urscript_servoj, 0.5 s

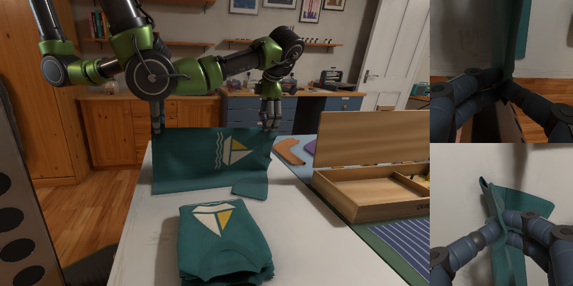R joints 24 12 96 32 -101 108, 519 -372 164, -7 -11 -99, -54 -83 14, 0, tips 0 -9 142, 12 8 144, -12 9 144. L joints -57 2 106 43 -85 120, 238 -191 165, -8 -11 -99, -54 -83 14, 0, tips 0 6 142, 12 -7 144, -12 -7 144. Torso joints 738. Base. Camera -39 -719 362, 64 67 -37, 73 -68 3
servoj([0.4146, 0.2177, 1.6789, 0.5654, -1.7614, 1.8778]) # right
rq_move(254) # right
set_thumb([0.000, -0.009, 0.142]) # right
set_index([0.012, 0.008, 0.144]) # right
set_middle([-0.012, 0.009, 0.144]) # right
servoj([-0.9964, 0.0365, 1.8487, 0.7468, -1.4874, 2.0880]) # left
rq_move(255) # left
set_thumb([0.000, 0.006, 0.142]) # left
set_index([0.012, -0.007, 0.144]) # left
set_middle([-0.012, -0.007, 0.144]) # left
set_torso([0.738])
set_base([0.000, 0.000, 0.0000])

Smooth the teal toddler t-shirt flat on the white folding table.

servoj([0.3424, 0.2275, 1.6343, 0.4990, -1.7103, 1.9097]) # right
rq_move(255) # right
set_thumb([0.000, 0.008, 0.133]) # right
set_index([0.012, -0.006, 0.138]) # right
set_middle([-0.012, -0.006, 0.138]) # right
servoj([-0.9211, -0.0039, 1.8416, 0.8146, -1.4810, 1.9953]) # left
set_thumb([0.000, -0.011, 0.132]) # left
set_index([0.012, 0.007, 0.137]) # left
set_middle([-0.012, 0.007, 0.137]) # left
